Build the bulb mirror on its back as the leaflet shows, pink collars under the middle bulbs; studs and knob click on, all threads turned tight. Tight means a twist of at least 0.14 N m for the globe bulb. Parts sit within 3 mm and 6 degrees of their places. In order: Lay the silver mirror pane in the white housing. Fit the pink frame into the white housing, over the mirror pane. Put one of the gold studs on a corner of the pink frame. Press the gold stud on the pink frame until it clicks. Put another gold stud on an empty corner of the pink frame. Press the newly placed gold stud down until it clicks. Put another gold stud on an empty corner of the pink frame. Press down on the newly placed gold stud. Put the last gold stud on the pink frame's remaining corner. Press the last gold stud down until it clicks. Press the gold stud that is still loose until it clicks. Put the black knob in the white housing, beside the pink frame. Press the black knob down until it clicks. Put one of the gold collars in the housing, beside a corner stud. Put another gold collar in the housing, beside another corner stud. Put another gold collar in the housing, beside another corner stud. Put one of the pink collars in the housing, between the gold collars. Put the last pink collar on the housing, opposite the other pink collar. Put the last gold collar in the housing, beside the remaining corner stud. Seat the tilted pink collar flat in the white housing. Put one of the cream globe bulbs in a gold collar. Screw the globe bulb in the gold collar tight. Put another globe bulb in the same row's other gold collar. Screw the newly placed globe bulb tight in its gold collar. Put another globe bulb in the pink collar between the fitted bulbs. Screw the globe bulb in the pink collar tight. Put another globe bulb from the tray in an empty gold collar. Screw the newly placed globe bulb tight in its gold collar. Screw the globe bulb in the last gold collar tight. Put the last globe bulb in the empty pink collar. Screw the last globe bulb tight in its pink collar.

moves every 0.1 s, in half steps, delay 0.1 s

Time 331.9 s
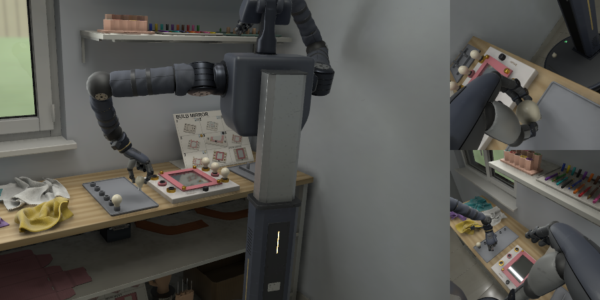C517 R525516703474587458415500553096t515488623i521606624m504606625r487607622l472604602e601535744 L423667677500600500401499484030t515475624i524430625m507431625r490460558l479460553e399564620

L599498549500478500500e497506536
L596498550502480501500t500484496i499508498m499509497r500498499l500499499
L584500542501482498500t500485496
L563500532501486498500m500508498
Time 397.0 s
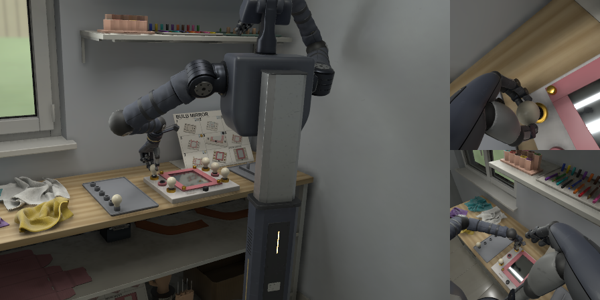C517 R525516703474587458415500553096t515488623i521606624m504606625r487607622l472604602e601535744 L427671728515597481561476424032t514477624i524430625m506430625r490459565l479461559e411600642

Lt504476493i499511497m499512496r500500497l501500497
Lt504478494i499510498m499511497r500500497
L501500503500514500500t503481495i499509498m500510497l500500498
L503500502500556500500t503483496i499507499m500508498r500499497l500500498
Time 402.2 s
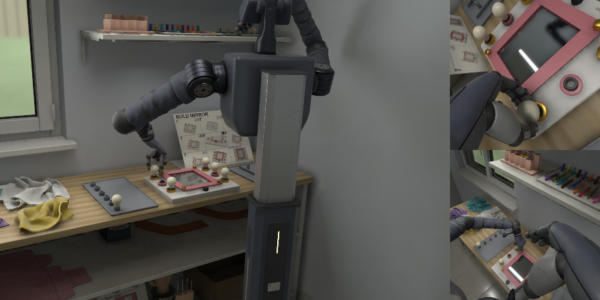C517 R525516703474587458415500553096t515488623i521606624m504606625r487607622l472604602e601535744 L427671728478597490413476457031t515476624i524430625m506431625r491459558l479460552e413600651

L500500496498610499500t500488497i499505499m500505498r499499499
L500500496500610500500t501482496i499507499m500508498r500499500
L499500494500612500500t501477494i499510498m500510497e509482543
L498500496500612500500t501476493m500510496
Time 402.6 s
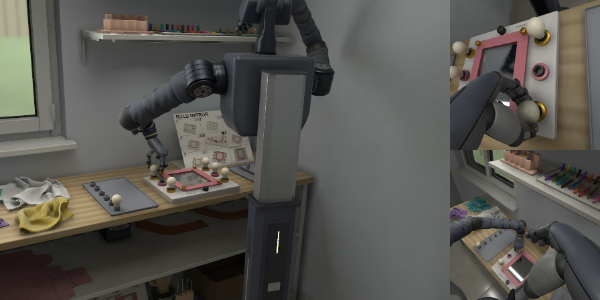C517 R525516703474587458415500553096t515488623i521606624m504606625r487607622l472604602e601535744 L427671728479597512414476546031t515477624i524430625m506431625r490458556l478459551e416599661

L498502496499590502500t501488497i499505499m500505498
L499500497499554502500t500501500i500499500m500500499
L500500500500500500500t500502500i500498500m500498500
L502500501500440500500t500502500i500497500m500497500e496502491
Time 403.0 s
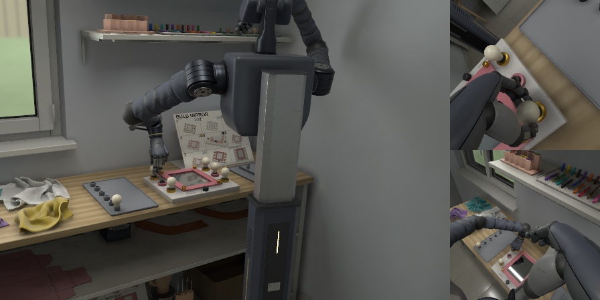C517 R525516703474587458415500553096t515488623i521606624m504606625r487607622l472604602e601535744 L428672728489597522457476587031t515477624i524431625m506431625r490458556l478459551e417597667

L502500501500402500500t500503500i500496500m500496500
L501500503500390500500i500497500
L502500504501390498500t500502500m500497500r500501502l500501501
L501500503501390498500r500500503l500501503
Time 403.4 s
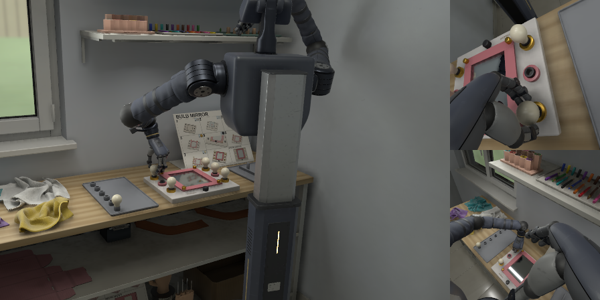C517 R525516703474587458415500553096t515488623i521606624m504606625r487607622l472604602e601535744 L427672727480597514421476557038t515480624i524426625m506427625r490458556l478459551e416598662

L501500503500390500500i500499500r500501504e480500448
L498500503500390500500r500503504l501501506
L498498503500390500500r500502506
L499498502500392500500l500500503
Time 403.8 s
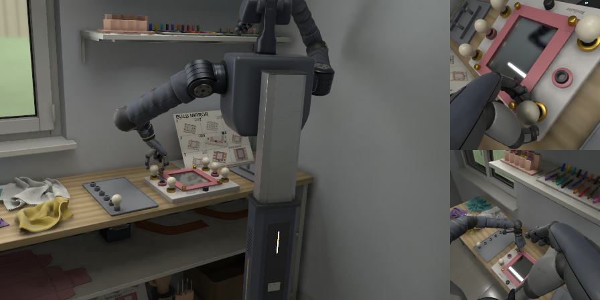C517 R525516703474587458415500553096t515488623i521606624m504606625r487607622l472604602e601535744 L427672728477597493408476470041t515481624i524425625m506425625r490459561l478460555e412599652

L499500502502394501500r500499503l500500502e497510451
L501500503502394501500e520542452
L499500502501392498500e536558456
L496502500500392500500
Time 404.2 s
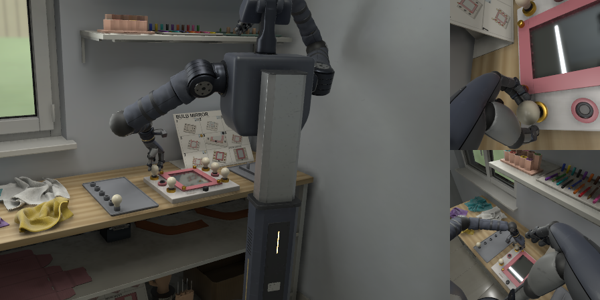C517 R525516703474587458415500553096t515488623i521606624m504606625r487607622l472604602e601535744 L428671728489597479458476412041t515481624i524425625m506425625r490460565l478461559e412603641

L496500500499392502500t500495500i500505500m500504500
L497500501500392500500
L497500498500404500500i500505500m500504500
L498500499499436502500t501498500i499500500m501500500
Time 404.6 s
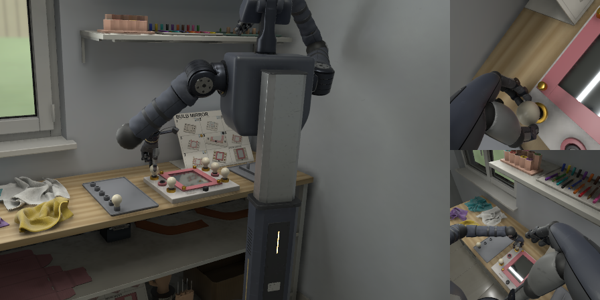C517 R525516703474587458415500553096t515488623i521606624m504606625r487607622l472604602e601535744 L427671728509597478536476410036t514479624i524428625m506428625r490460566l478461559e419612637

L500502500497468501500t502487497i499505499m500505498r500500499l500500499
Lt503474492i498512497m500510496r500500497l501500497
L500500500500498500500t504466488i498516496m499515495
Lr500500497
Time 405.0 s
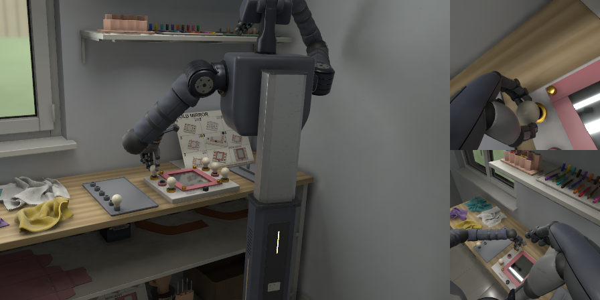C517 R525516703474587458415500553096t515488623i521606624m504606625r487607622l472604602e601535744 L427672728515597481562476425031t514476624i523430625m506430624r490460564l479461558e423616638

Li498517495m500515495r500500497l500500498
L499500502499518502500t504471491i499515496m500513496l500500498
L502502501499560502500t503475493i499512497m500511497r500500497l500499498
L503502502500596500500t502479495i499510498m500508498l501499498
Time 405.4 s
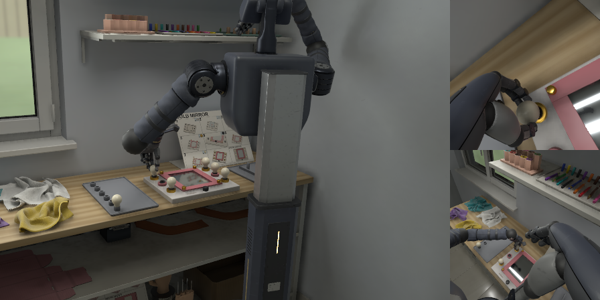C517 R525516703474587458415500553096t515488623i521606624m504606625r487607622l472604602e601535744 L427671728514597481558476422030t514476624i523431625m506431624r490460561l479461555e423615638

L504502500501608498500t502484496i499507498m500506498r500499497l500499498
L504502500501610498500t502488498i499505499m500504499l500499498
L506502499500608500500t501492498i499504499m500503499
L506502499500606500500r499499499l500499498
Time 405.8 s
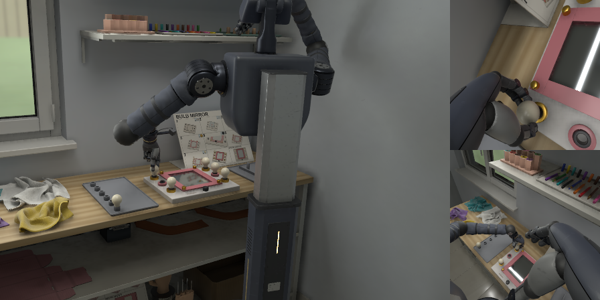C517 R525516703474587458415500553096t515488623i521606624m504606625r487607622l472604602e601535744 L427671728496597476487476404031t515476624i524430625m506430625r490459558l479459552e415607638

L504502498500608500500t500489498i500505499
L502502497501610498500t501484496i499508498m500506498r500499499
L503502495501610498500t501478494i499511497m500509497r500498499
L503502495500612500500
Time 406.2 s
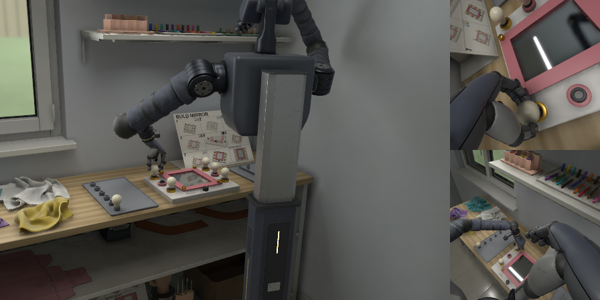C517 R525516703474587458415500553096t515488623i521606624m504606625r487607622l472604602e601535744 L427672728480597486421476443031t515477624i524430625m506430625r490458557l478458551e414603646

L502502497500612500500t502478494
L500502496500610500500
L500502496500610500500
L498502496498612499500
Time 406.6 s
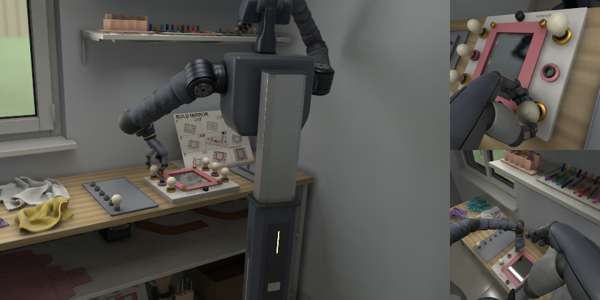C517 R525516703474587458415500553096t515488623i521606624m504606625r487607622l472604602e601535744 L427672728477597506405476521030t514476624i524431625m506431625r490457556l478458551e416602658

L498502496498612499500t502479495i499509498
L498502496499600502500t501486497i499506499m500505499
L498502499499566502500t500497500i500502500m500501500
L500500500500520500500t500501500i500499500m500499500
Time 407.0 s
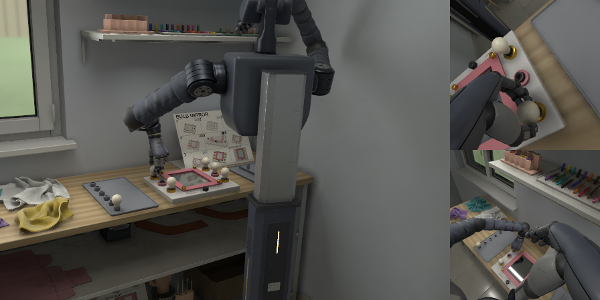C517 R525516703474587458415500553096t515488623i521606624m504606625r487607622l472604602e601535744 L427672728488597521450476583031t514477624i524431625m506431625r490457556l478458551e419600666

L500502500500456500500t500502500i500498500m500498500
L502502501500408500500t500503500i500497500m500496500
L502500504500392500500t500503500i500497500
L502500504500390500500
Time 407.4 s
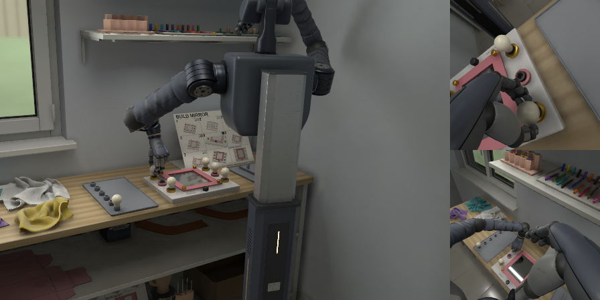C517 R525516703474587458415500553096t515488623i521606624m504606625r487607622l472604602e601535744 L428672727483597517432476569036t514480624i524429625m506428625r490457556l478458551e419601664

L501498503500390500500i500498500m500499500r500501502l500501501e484508453
L501498503502390501500t501501500m500499500r500502503l500501503
L500498504503390499500m500499500r500502507l501502506
L498500503501390498500t501500500i500499500m500499500r500500505l500501504
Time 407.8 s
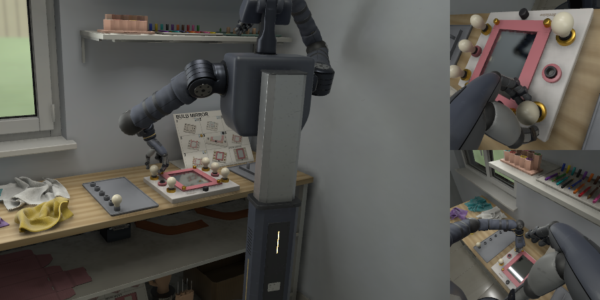C517 R525516703474587458415500553096t515488623i521606624m504606625r487607622l472604602e601535744 L428672728476597499403476496041t514482624i524426625m506426625r490458558l478459552e416603655

L498500503500390500500r500501503
L499500502502390501500r500500502l500500502
L499500502502392501500r500500502
L497500501500394500500r500500502
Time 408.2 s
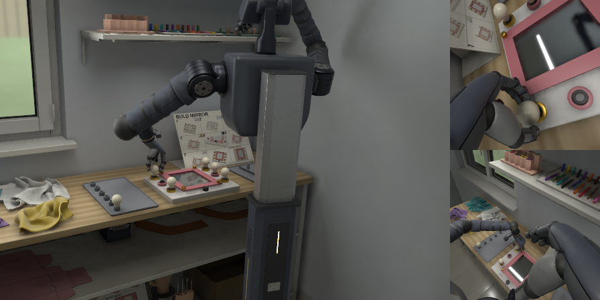C517 R525516703474587458415500553096t515488623i521606624m504606625r487607622l472604602e601535744 L427672728484597482438476425042t515482624i524425625m507425625r490459563l478460556e414605643

L497500501500396500500r500500502l500500502
L497500501500394500500t500496500i500504500m500504500r500501502l501501502
L497500501500392500500t500495500i500505500m500505500
L498500499500396500500t500495500i500505500m500505500
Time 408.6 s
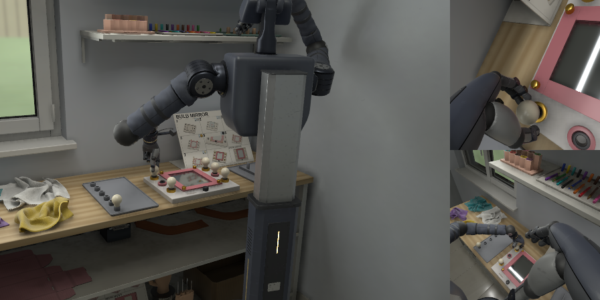C517 R525516703474587458415500553096t515488623i521606624m504606625r487607622l472604602e601535744 L427672728502597476511476404040t515481624i524426625m506426625r490459566l478461559e417609637

L498500499500426500500t500496500i499501500m500501500
L500500500500468500500t502485497i499506499m500505498r500500497l500499498
L502502501499530502500t503474492i498511497m499511496l500500497
L503502502499584502500t504474492i499512497r500500497l501500497
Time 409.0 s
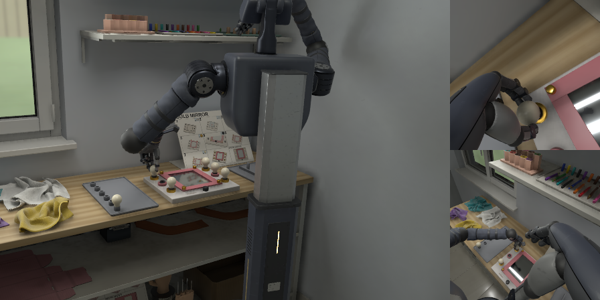C517 R525516703474587458415500553096t515488623i521606624m504606625r487607622l472604602e601535744 L427672728514597481559476422033t514477625i524430625m507430625r490460566l479461559e422615637

L503500502498606499500t503476493i499512497m500511497r500500497l501499498
L503500502499610497500t502479494i499511497m500510497r500500497l501499498
L504502500501610498500t501482496i499509498m500508498r500500497l500500498
L506500499500606500500t501487497i499506499m500505499r500500497l500500498
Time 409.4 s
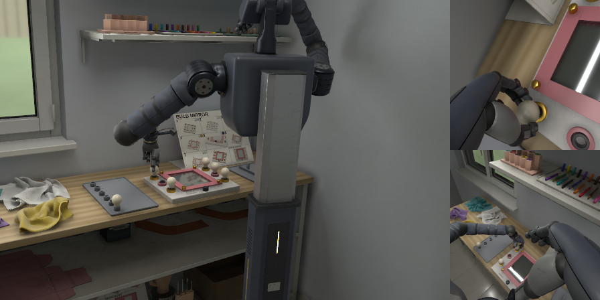C517 R524516703474587458415500553096t515488623i521606624m504606625r487607622l472604602e601535744 L427672728498597475493475403030t515476624i524430625m506431625r490460562l479460556e415607638

L506500499500608500500t500490498i499505499m500504499l500500498
L504502498501610498500t500492498i499504499m500503499r500499497l500499498
L505502496501610498500t500493499i500503500m500502500
L503502495500612500500t500494499r499499499l500499499
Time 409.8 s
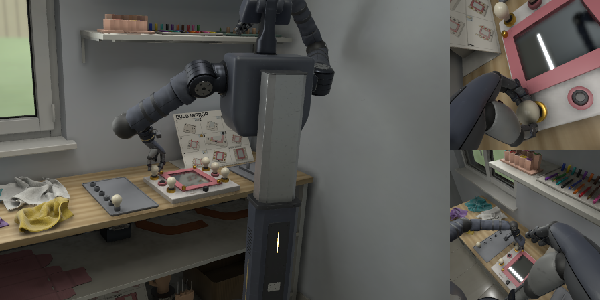C517 R525516703474587458415500553096t515488623i521606624m504606625r487607622l472604602e601535744 L427672728481597485425476439031t515477624i524430625m506431625r490460558l479460553e414603646

L500500496500612500500t499490498i500505499m501503499r499498500
L501500498500610500500t497490498i499504499m501504498r500498499
L500500500500610500500t495492498i499502499
L498500499500612500500t494492498m500503499
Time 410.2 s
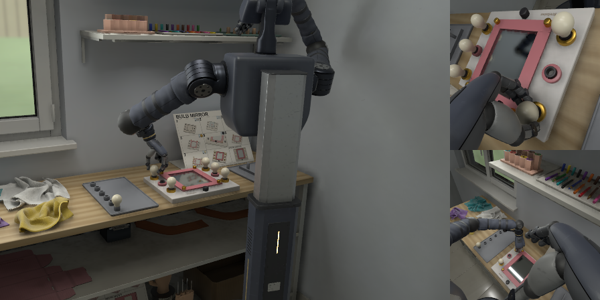C517 R525516703474587458415500553096t515488623i521606624m504606625r487607622l472604602e601535744 L427672727476597504404476515031t518477624i524431625m506430625r490458557l478459552e416602657

L498500499500612500500t493490498i500503499m500504499
L498500499499608502500t496491498
L498500499499578502500t500497500i500502500m500501500
L500500500500538500500t502501500i499500500m500499500
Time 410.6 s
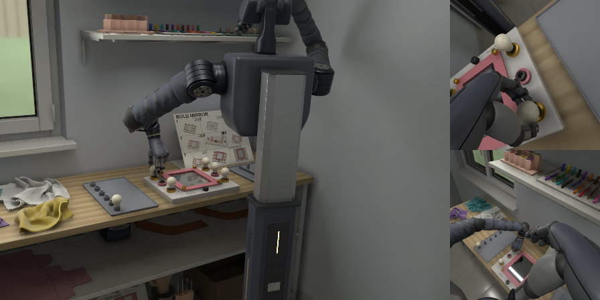C517 R525516703474587458415500553096t515488623i521606624m504606625r487607622l472604602e601535744 L427672728487597520446476580032t516477624i524430625m506430625r490457557l478459552e418600665

L501500498500476500500t501502500i500498500m500498500
L502502501500418500500t500503500i500497500m500496500
L503502502498390499500t500503500i500497500m500496500e493508472
L502500504498390499500t497499500i500503500m500504500r500503509l500502508
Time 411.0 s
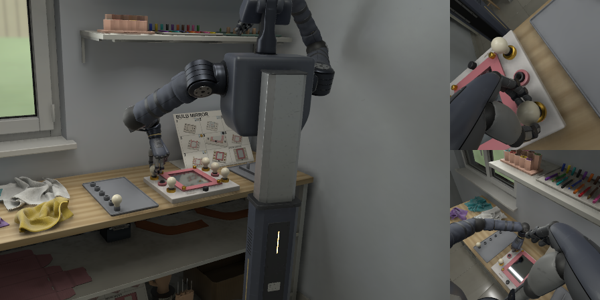C517 R525516703474587458415500553096t515488623i521606624m504606625r487607622l472604602e601535744 L428672727487597520444476579036t518479625i524429625m506429625r490457557l478459552e418601664

L501498503500420500500i500505500m500505500
L500500500500458500500t498499500m500505500
Lt500493499m500502499
L500498500502500501500t502479495i499507498m500507497r500499498l501500498
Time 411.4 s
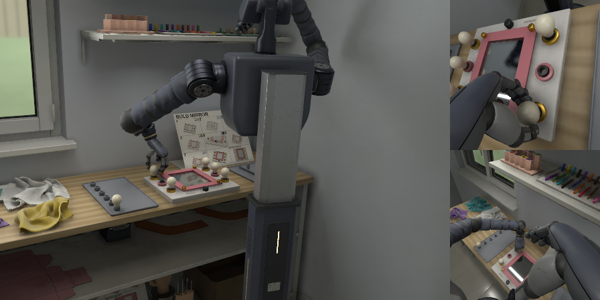C517 R525516703474587458415500553096t515488623i521606624m504606625r487607622l472604602e601535744 L428672728477597506406477524034t515480625i524431625m506431625r490460565l478461559e417602659

L500498500502506501500t504467489i498513496m500513494r500500497
L500500500500512500500t504465487i498516495m499515494r500500497l501499497
L499500497500548500500t504465488i498517495m499517494r500500497l501500497
L500498496500590500500t503466488r500500497l501500498
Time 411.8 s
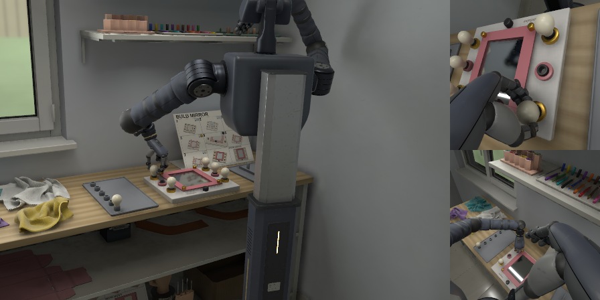C517 R524516703474587458415500553096t515488623i521606624m504606625r487607622l472604602e601535744 L427672728477597507406476525030t515476624i524431625m506431625r490460563l479461558e417602659

L499500494499612502500t501467488m500515494r500500497l500500498
L496500495499610502500t497471490i498514496m501512495r500500497l500500498
L496500495498572499500t493476492i499512497m501509496l500500498
L497500498498528499500t486481494i499510497m501507497r499499498l500499498
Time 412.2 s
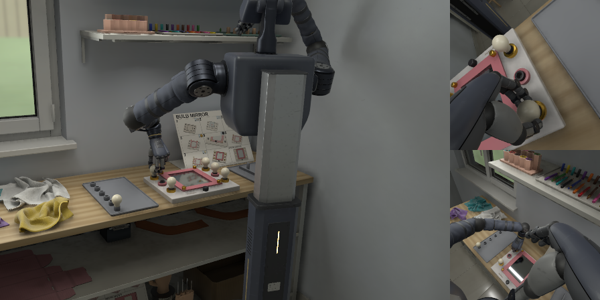C517 R525516703474587458415500553096t515488623i521606624m504606625r487607622l472604602e601535744 L428672728487597521450475583027t526474624i523431625m505433625r491460559l479460554e418600666

L500500500t485484495m501507497l500499498
Lt484485496i499509498
Lt491488497i500507498r500499499
L508498502501494498500t498495499i500501500m500504499
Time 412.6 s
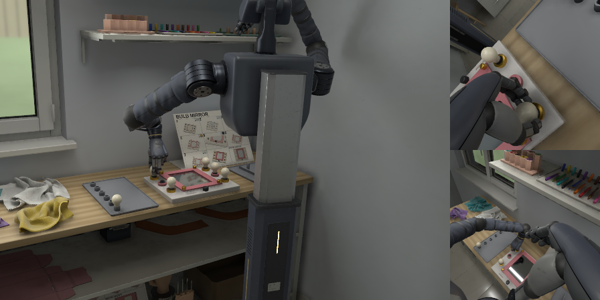C517 R524516703474587458415500553096t515488623i521606624m504606625r487607622l472604602e601535744 L426672727490597522459476588028t522474624i523433625m505431625r490459557l479460552e419599666

L508496502501488498500t503500500i500497501m499500500r500501500l500500501
L506482499500488500500t503502500i499496501m499499500r500501501
L502466489500486500500t502503500i499495500m499498500
L489468460500468500500t500505500i500495500m500496500
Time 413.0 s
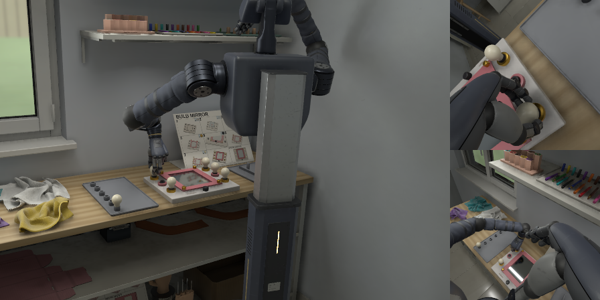C517 R524516703474587458415500553096t515488623i521606624m504606625r487607622l472604602e601535744 L427671727489597521454476585031t524476624i523430625m504429625r490460557l478460552e418599665

L477480427500448500500t496507500i501493500m501493500r500500503l500500502e455482416
L471490409501438498500t493506500r500501504l500500503
L470496404501434498500t493504500m502496500l500501503
L470500404500432500500t495502500m501499500r500500502l500500502
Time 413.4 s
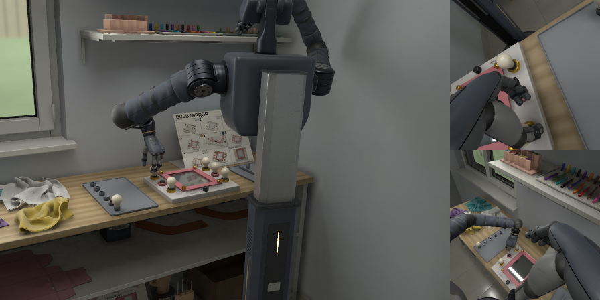C517 R525516703474587458415500553096t515488623i521606624m504606625r487607622l472604602e601535744 L424666716483597517432476569043t522482624i523424625m505424625r490460559l478460554e410596649

L470500407500432500500t497501500r500500502l500500502
L472500408500434500500r500500502
L470500407499434497500r500500502l501500502
L469500406499432497500r500500502
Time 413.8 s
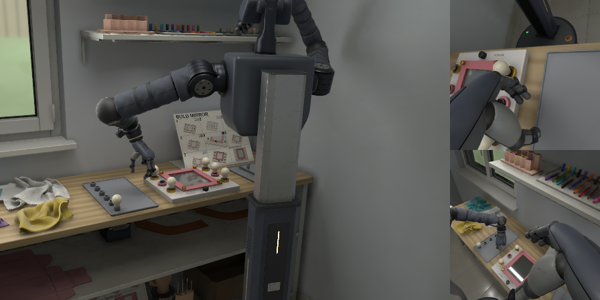C517 R525516703474587458415500553096t515488623i521606624m504606625r487607622l472604602e601535744 L416666692476597506405475521047t516485624i524422625m506422625r490461563l478460557e403585626

L469500406500432500500
L470500407500434500500r500499501l500501501
L469500408501434498500r500499501
L468500410501436498500
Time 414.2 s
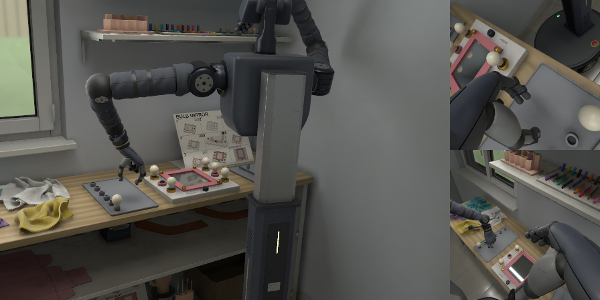C517 R524516703474587458415500553096t515488623i521606624m504606625r487607622l472604602e601535744 L409666670477597493407476471048t516485624i524422625m506422625r490460565l479460559e400561612

L468502415500438500500
L475510438501454503500
L487520464501474503500
L496516483500488500500
